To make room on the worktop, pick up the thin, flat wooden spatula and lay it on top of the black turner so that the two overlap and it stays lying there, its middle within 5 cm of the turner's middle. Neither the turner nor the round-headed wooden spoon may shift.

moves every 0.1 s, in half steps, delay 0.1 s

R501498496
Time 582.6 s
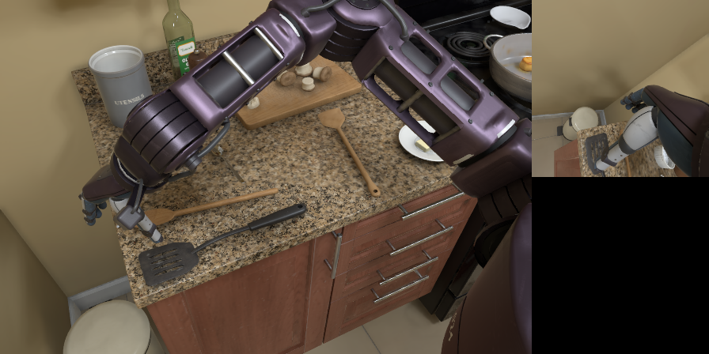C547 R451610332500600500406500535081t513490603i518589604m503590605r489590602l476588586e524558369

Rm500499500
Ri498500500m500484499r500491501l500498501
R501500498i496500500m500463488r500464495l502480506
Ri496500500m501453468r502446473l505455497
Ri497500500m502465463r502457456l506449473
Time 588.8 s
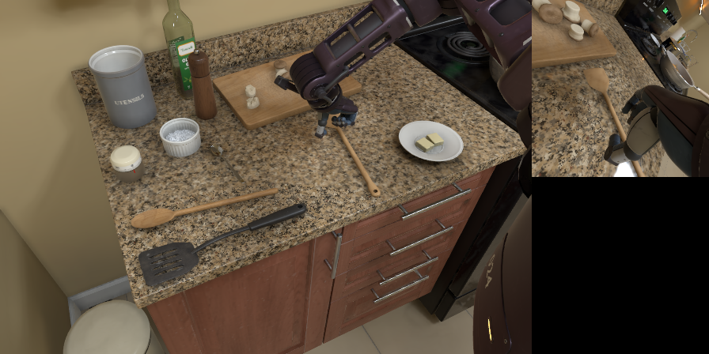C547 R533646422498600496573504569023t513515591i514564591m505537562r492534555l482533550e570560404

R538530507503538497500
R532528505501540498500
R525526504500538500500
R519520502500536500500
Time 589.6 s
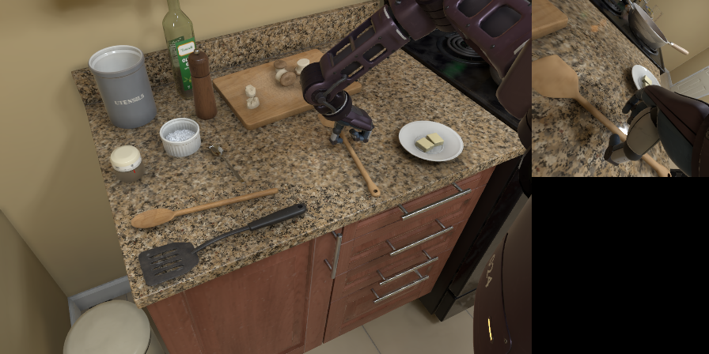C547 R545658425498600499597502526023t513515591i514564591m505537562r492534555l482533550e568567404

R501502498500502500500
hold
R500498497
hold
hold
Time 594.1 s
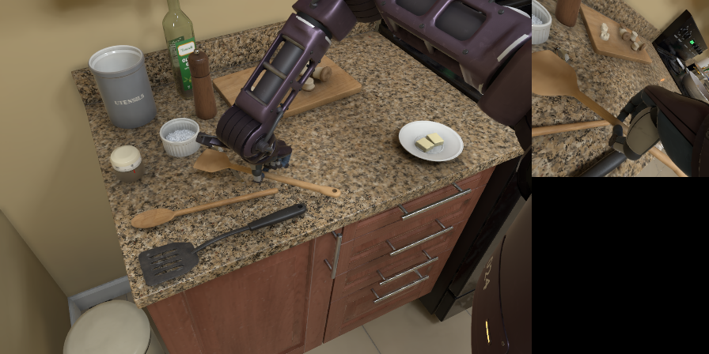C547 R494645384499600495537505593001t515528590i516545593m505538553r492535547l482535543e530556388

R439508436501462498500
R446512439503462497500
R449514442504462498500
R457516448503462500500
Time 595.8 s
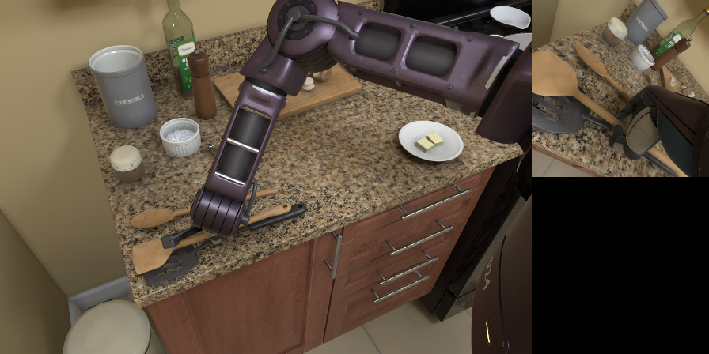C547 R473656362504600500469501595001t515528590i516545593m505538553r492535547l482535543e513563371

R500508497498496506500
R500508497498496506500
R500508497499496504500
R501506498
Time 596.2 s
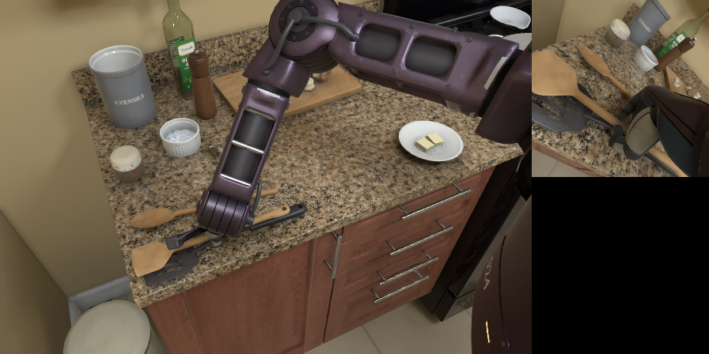C547 R472657361500600499466501594001t515528590i516545593m505538553r492535547l482535543e514564372

R501506498
R501504498
hold
hold
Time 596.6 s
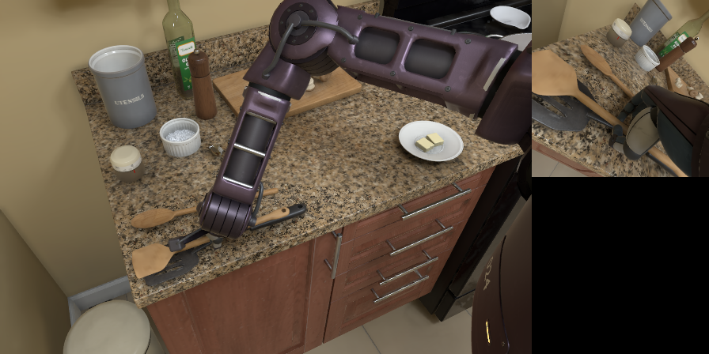C547 R472659362500600499465501594001t515528590i516545593m505538553r492535547l482535543e514565372

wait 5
R501498498t503519489i505480483
Rt501509496i502490494
Rt500499500i500501500
R503498497t500497500i499503500
Rt500495500i499505500
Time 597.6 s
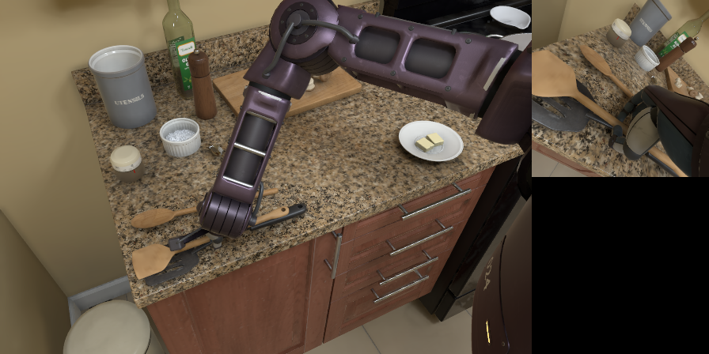C547 R473658362500600499466501594003t515526590i515547593m505538553r492535547l482535543e514565372

Rt499487499i498516498m500499503r500499503l500499503
Rt498481503i497525499m500499506
R500496497t499488502i498519500m500499506r500498504l501498505
R500488497t499493501m500500505r500499505l500499503
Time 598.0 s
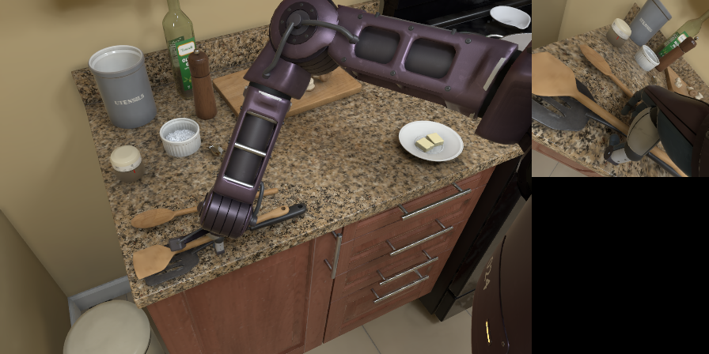C547 R473658362500600499466501594027t513511592i513566592m505537557r492534550l481534545e514565372

R501474496m500500504l500500502
R507452495l500500501
R513434493r500501502l501499502
R523424490
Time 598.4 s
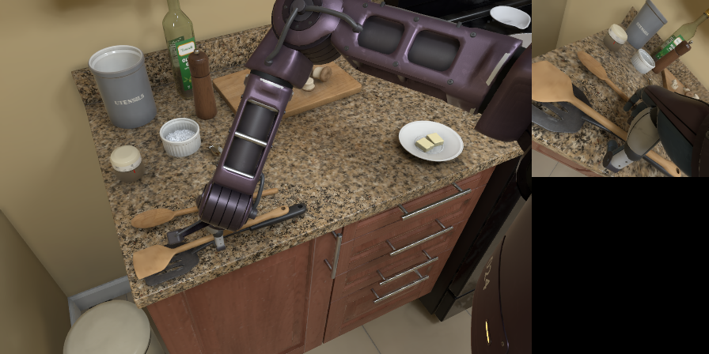C547 R474650361500600499465501594033t513508592i513571593m505536562r492534555l482533548e516559374

R533426488l500500501
R538436484l500500501
R538450484
R535462485e511460499
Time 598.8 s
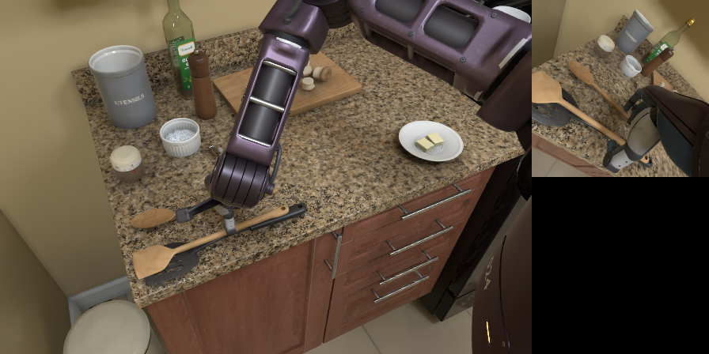C547 R481637359499600499465501594033t513508592i513571593m505536562r492534556l482533550e520549377

R530472488e504456488
R517486491e500468487
R507494495
hold
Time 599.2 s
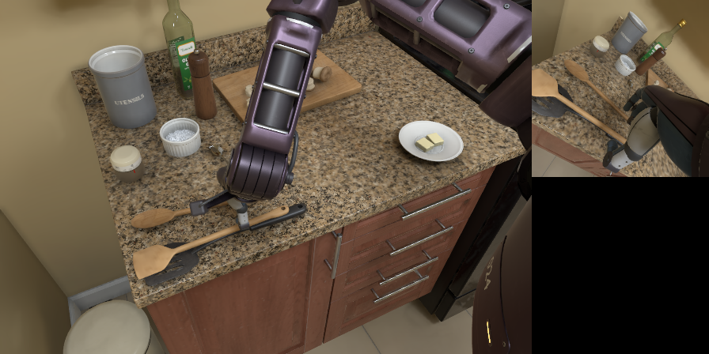C547 R484634357499600499465501594033t513508592i513571593m505536562r492534556l482533550e521543376

hold
hold
hold
hold
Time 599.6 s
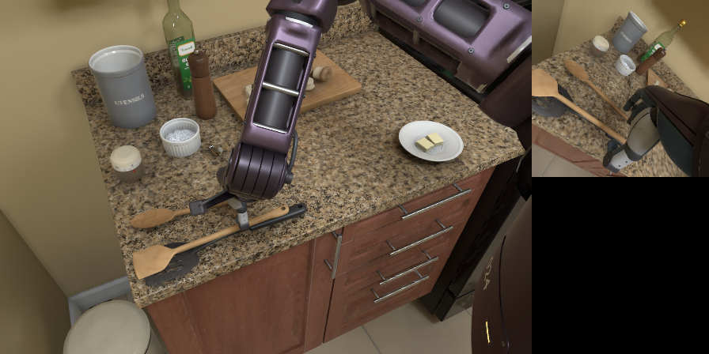C547 R484633358500600499466501594033t513508592i513571593m505536562r492534556l482533550e521543375

hold
hold
hold
hold
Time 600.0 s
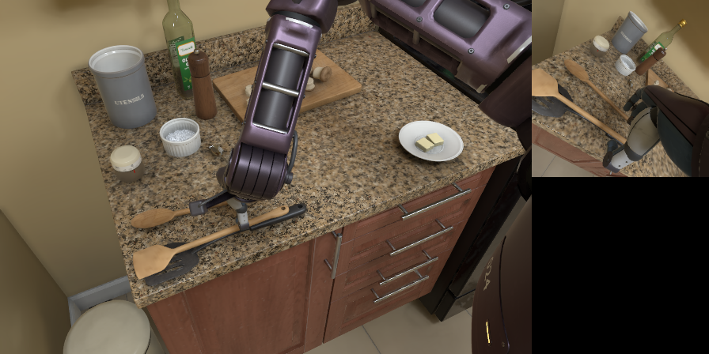C547 R484634358500600499466501594033t513508592i513571593m505536562r492534556l482533550e521543375

hold
hold
hold
hold
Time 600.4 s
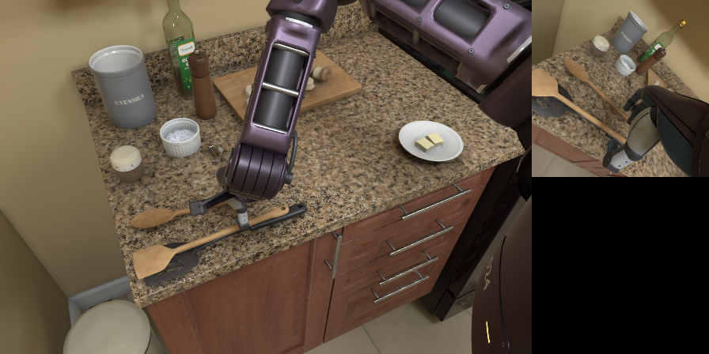C547 R484634358500600499466501594033t513508592i513571593m505536562r492534556l482533550e521543375

done
